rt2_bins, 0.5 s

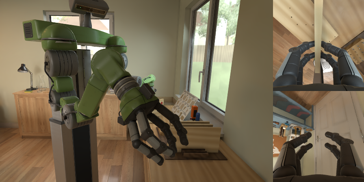R 627 -360 1183, 75 -16 -64, 21 98 1, 36, tips 18 -26 147, 18 26 147, -18 26 147, -18 -26 146. L 78 747 916, -1 7 -100, 96 -28 -3, 7, tips 19 10 145, 18 -13 145, -18 -13 144, -18 10 144. Base. Camera 710 -648 1362, -48 85 -20, 87 50 1

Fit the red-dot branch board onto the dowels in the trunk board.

0 128 131 131 127 128 128 183 128 128 128 128 128 128 128 128 128 128 128 128 129 131 123 129 128 128 255 128 128 129 128 128 128 128 128 128 128 128 129 128 128 128
